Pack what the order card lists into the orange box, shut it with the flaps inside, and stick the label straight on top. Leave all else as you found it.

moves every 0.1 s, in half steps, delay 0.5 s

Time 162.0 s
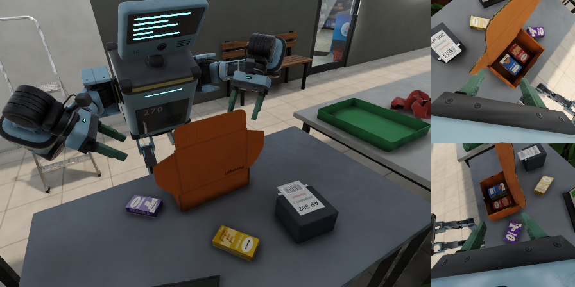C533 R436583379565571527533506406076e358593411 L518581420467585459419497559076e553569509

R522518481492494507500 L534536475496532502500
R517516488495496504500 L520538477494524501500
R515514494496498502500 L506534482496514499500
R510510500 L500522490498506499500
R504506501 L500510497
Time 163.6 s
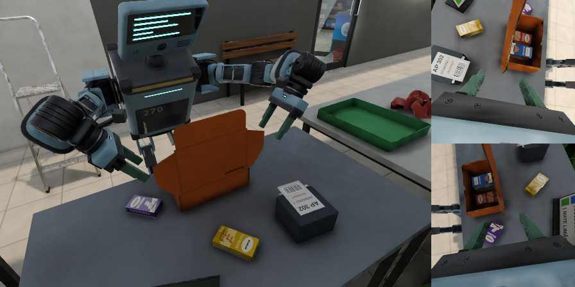C533 R449593368551582525545499411062e379580410 L537593411449582474456501590067e543574494

R503506502
hold
hold
hold
hold
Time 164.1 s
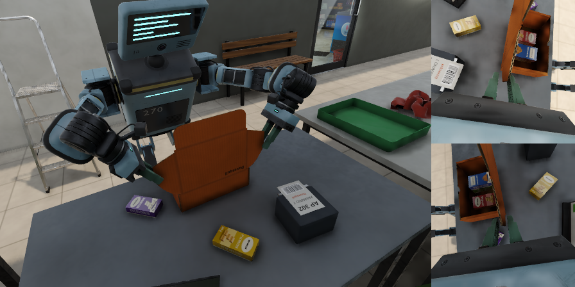C533 R456603372551582526546499411020e380588410 L531603408449582474455501589020e544580495

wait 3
R500500500500500500492 L501500498500500500492
hold
L500500500500500500492
L499500502500500500495
hold
R500500500500500500495 L500500500500500500497
hold
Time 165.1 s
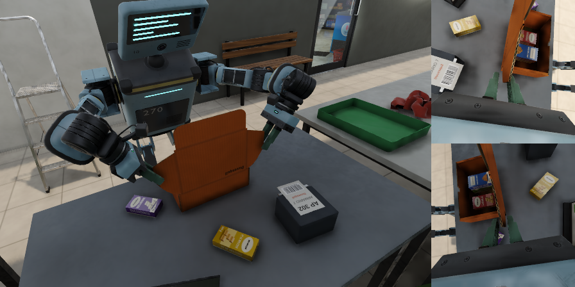C533 R456604372551582526546499411020e380588410 L531604408449582474455501589013e544581495

R500500500500500500497
hold
hold
R500500500500504500500 L500500500502496501500
R499500504500510500497 L499500504502490501500
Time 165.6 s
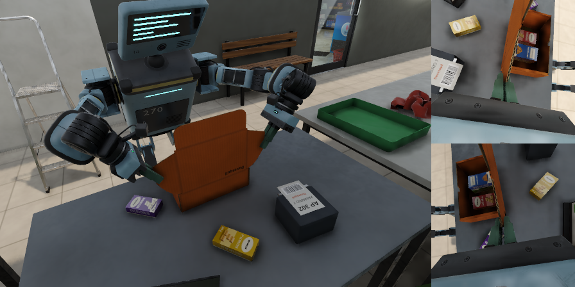C533 R456604372551582526546499411006e380588410 L531604408449582474455501589002e544581495

R497500508500518500500 L497500508500482500500
R496500512500526500500 L494500511500474500500
R496500515500532500500 L492500514500468500500
R495502516500534500500 L489500514502464501500
R497502518500534500500 L489500512502464501500
R498502519501534498500 L487500510502464501500
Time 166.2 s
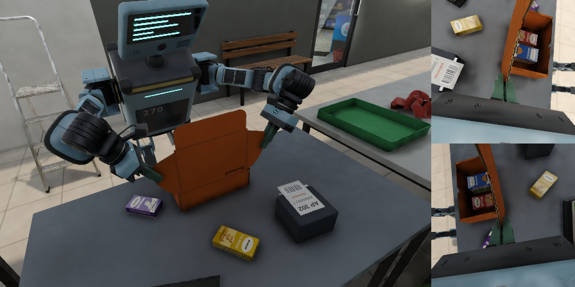C533 R456604372552582524543499410002e378589410 L531604408450582472452501588002e546581496

R500502517501536498500 L486498512502464501500
R502502517500536500500 L484498511502464501500
R502502517502536501500 L486498509502464501500e510486520
R504502518502534501500 L485498506502464501500e506482515
R505502516500534500500 L485498504502464501500
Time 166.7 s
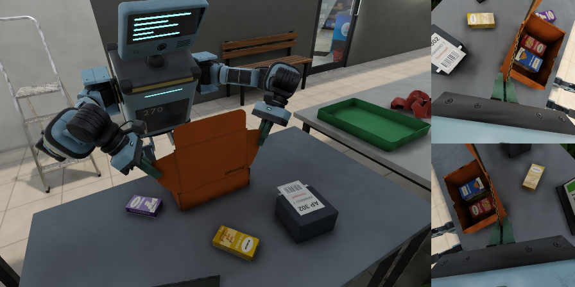C533 R455603376557582507514499401002e367595410 L529604411461582458428502570002e554584507

R505502516500534500500 L484498505502464501500
R506504515502534501500 L484500505502464501500
R509504514502536501500 L485500504502464501500
R509504514502536501500 L484498501502464501500
R510504513502534501500 L484498501502464501500
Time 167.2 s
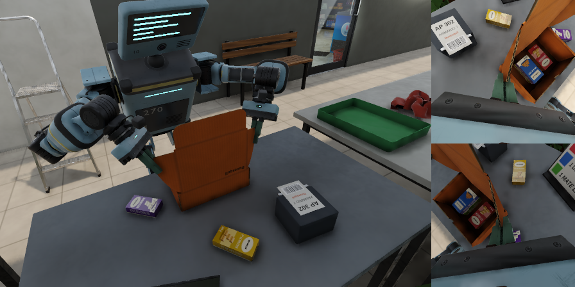C533 R455603380557581487479499402002e361597411 L525604414477581446409501541002e557581514

R510504513502534501500 L484500498500464500500
R512504514500536500500 L484500498500464500500
R512504511502536501500 L484498498502464501500
R513504510502534501500 L485498496502464501500e479480469
R513506510500534500500e542502501 L485500496500464500500
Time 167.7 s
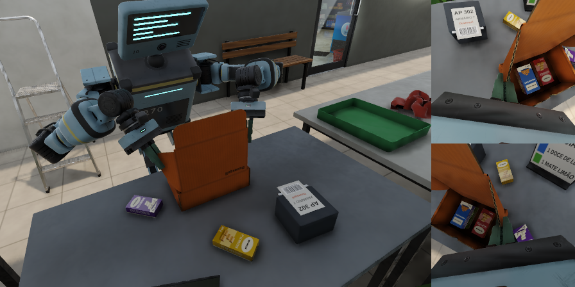C533 R457603384549581469447499415002e362596411 L521604415496581442400501507002e557578513

R513508512497536498500e539500502 L484502498496464499500
R509512514489532494500e520490500 L483506502488468496500
R504518515483524490500e498488499 L484510508482476491500
R498522516477514488500e484494498 L486514512476484489500
R494526515474506485500e471504498 L488518516472492487500
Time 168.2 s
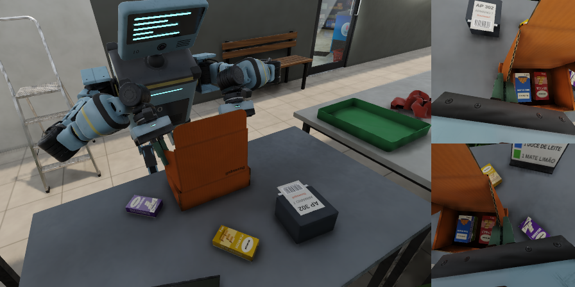C533 R460603388536581454422500438002e371594410 L516604414516581444404500473002e552575506

R490528513471502485500 L492520517471498485500
R492530511471502485500 L492522517471500485500
R493530510472502487500e485524504 L492524514471500485500
R492530507472502487500e484504501 L493522512471500485500
R497526508478500489500e492470497 L494518508476500489500
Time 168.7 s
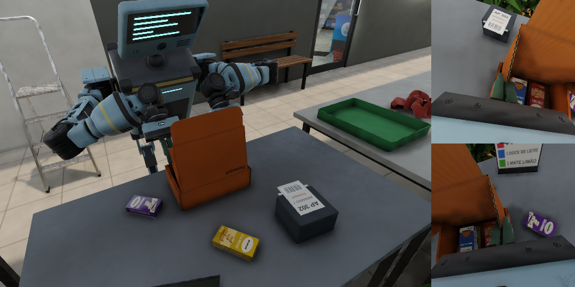C533 R461605392530570435409501460002e374592410 L512606415536570438414499449002e549575501

R496522505486500492500e504430495 L496512505483500492500
R496516499494502498500e508428496 L498506503491502496500
R495510496e501464498
Re500492500 L498500499
L498500499
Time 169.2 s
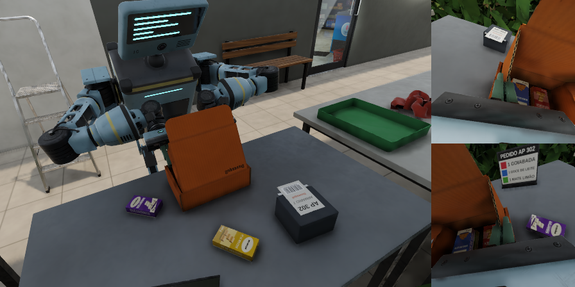C533 R460611396538542418409504459002e368597410 L510612420545543422414497449002e550582502

R497508498502502501500
hold
hold
L498500499500500503500
L498500499500500503540
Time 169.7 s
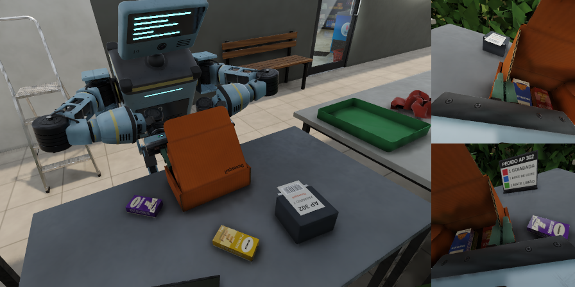C533 R459613397540533415409504459002e368585410 L510614420547534418414497449002e550585502

L500500500500500503540
L500500500502500501540
L500500500500500500540
R496506495 L500500500500500500540
L500502500500500500530
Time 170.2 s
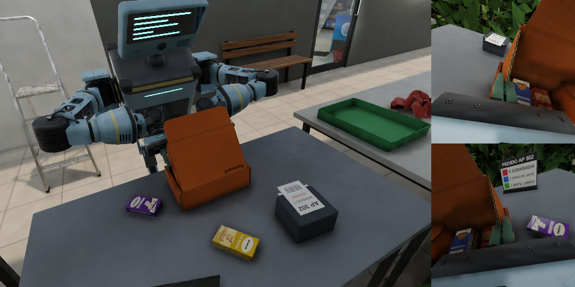C533 R459613397540533414409504459002e368585410 L510614420547534418414497449005e550585502

hold
hold
L499500502
L492490514
L485478526503502500500
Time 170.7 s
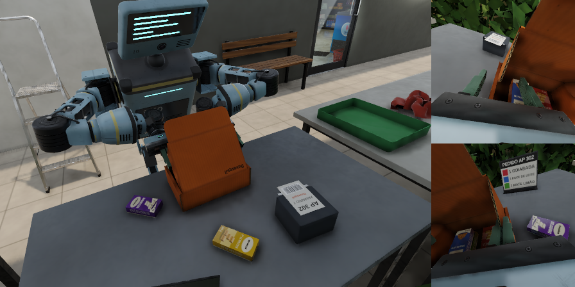C533 R459613397540532414409504458002e368585410 L510614420547534418414496449077e550585502

L481464528507506498500e504468505
L482454527512512494500
L484452521517520490500
L488454513521524488500
L490454507522524487500
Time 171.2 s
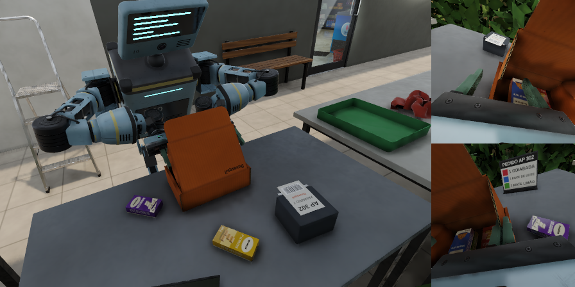C533 R459613397540532414409504458002e368585410 L508613423546534418414496449085e550585502

L491454506524526488500
L493456502524526488500e505452529
L494456501522524487500
L496456499522524487500
L497458498524526488500
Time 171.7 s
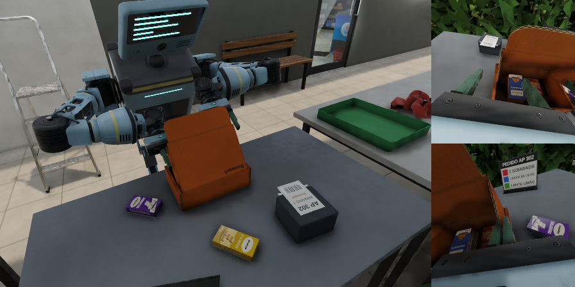C533 R459613397540532414409504458002e368585409 L504600429536543417407510464085e553575507

L496458495524526488500
L496458492524526488500
L496460489524526488500
L497462488522524487500
L498464483524524485500
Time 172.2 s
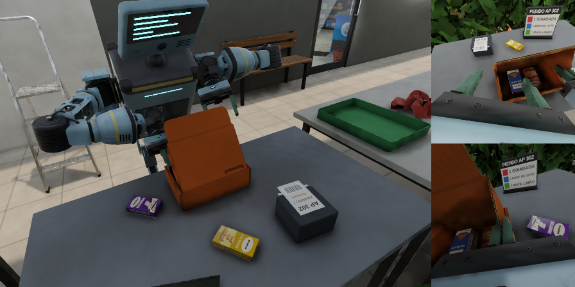C533 R459613397541532415409504458002e368585410 L502588430523558422404526491085e554563514

L498468479525526486500
L499470474524526488500
L499474472522524487500
L497480468522524487500
L497484465522526487500
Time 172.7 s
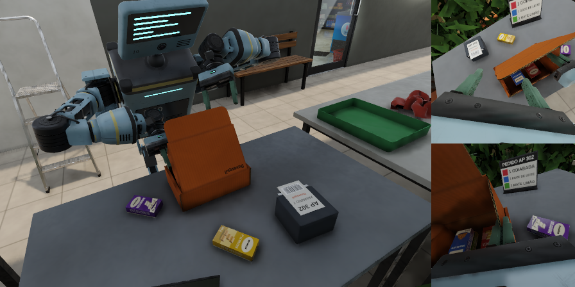C533 R459613397540532414409504458002e368585410 L501576427513573432409536521085e551555514

L496492462522526487500
L496498462524524488500
L495508464524524488500
L493516467522526487500
L490524470521526488500
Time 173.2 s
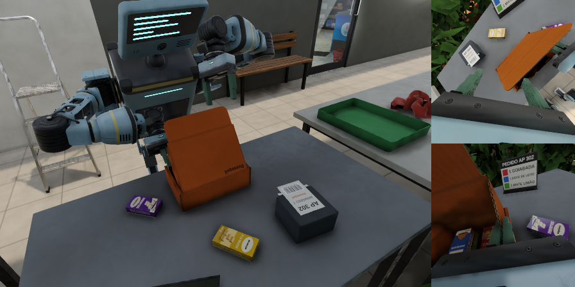C533 R459613397540532414409504458002e368585410 L501569420508585448422538550085e543549505

L489528474521524488500
L490532487518520489500
L488532499514516491500
L485532516508510496500
L483536530
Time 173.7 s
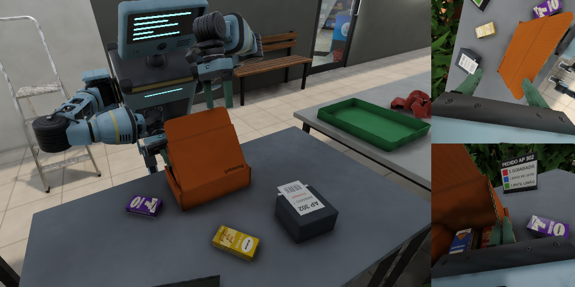C533 R459613397540532414409504458002e368585409 L499570410508594467442531575085e529548492

L485544529
L492554521e527516510
L497562508
L502562497
L507556490503500500500
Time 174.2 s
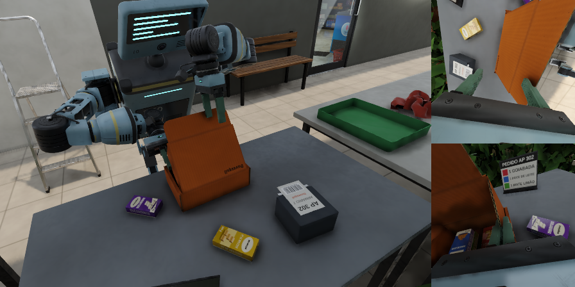C533 R459614397541532414409504458002e368585410 L496578409511597478456524586085e522550486

L507548490508500503500
L504540495509500504500
L501528498509500504500
L500518500
hold
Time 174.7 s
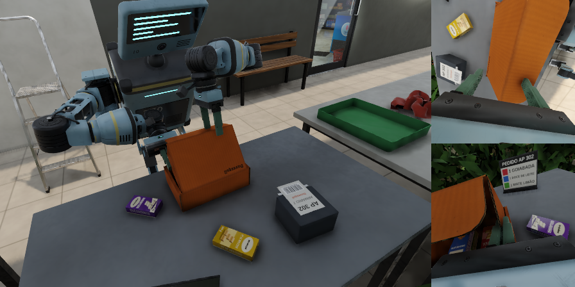C533 R459614397541532414409504458002e368585410 L494592413510597479456523587085e529555487

hold
hold
L502502497500498500460
L502502497500498500460
L502502497498500499460
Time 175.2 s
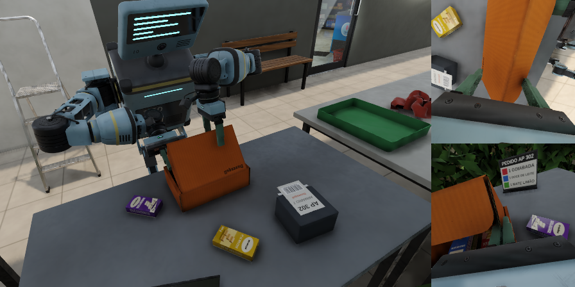C533 R459614397540533415409504459002e368585410 L494599413507599486455515588085e528560485

L501502496497500500466
hold
hold
L499502502
hold
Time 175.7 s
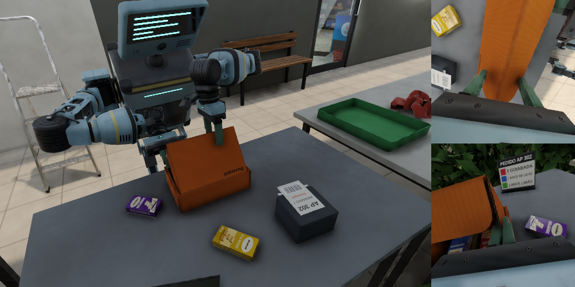C533 R459614396538534414408502461002e368585409 L494599413507599487455515588062e528560485

hold
hold
R502500501501498498522
hold
hold
hold
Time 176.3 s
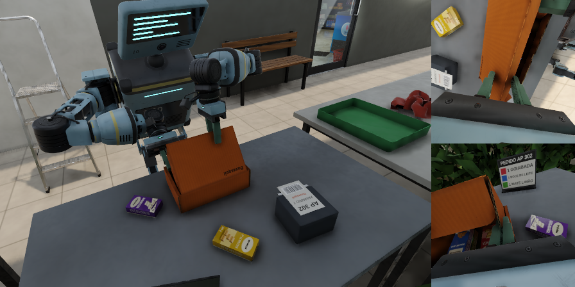C533 R459614397539534414408503460002e368585409 L495599412507599486455516588037e528560485

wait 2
R494500508
R488498523
R477496533502500501500e497488500
R465496533e487468500
R449494514505502504500e465464503 L499504502498500499500
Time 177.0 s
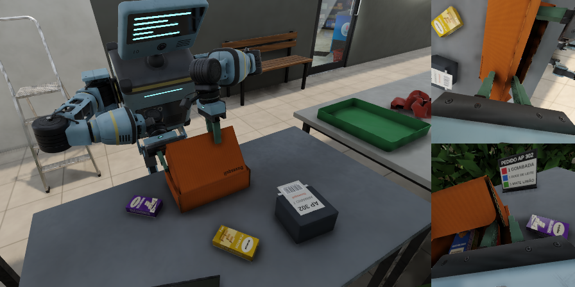C533 R459614397540534415409504459024e368585409 L495599412507599486455516588036e528560485

R434492485512502507500e421474508 L496508505494500495500
R426486462520500510500e391474518 L494514511486500492500
R425476451526500512500e384474528 L492520514480500490500
R427468450528500513500e397482533 L491524518477500490500
R433466452529500515500e416484535 L491526518476500489500
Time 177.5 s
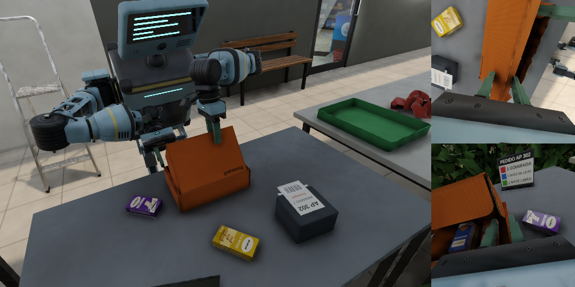C533 R454614403540535415409504459024e367582410 L495599412507599486455516588036e528560485

R446470459524500511500e438484529 L492526517477500488500
R462478471517500508500e463488519 L494526515477500488500
R478488483511500506500e482488511 L493528512476500489500
Re495494504 L493530512476500489500
L494530511477500488500
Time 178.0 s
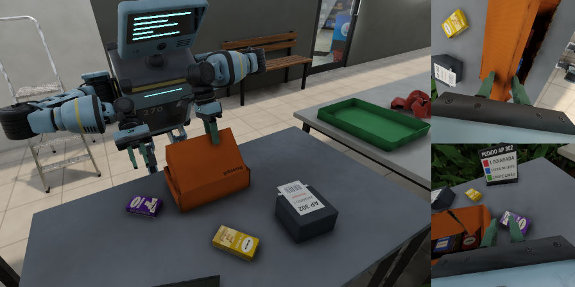C533 R434608393535554423408502460024e340576415 L493603415515595471457532584036e534560489

L496530509477502488500
R500500500 L494528508480502490500
L495522506485500494500
L496514505498500499500
L499506504515500506500e499494502
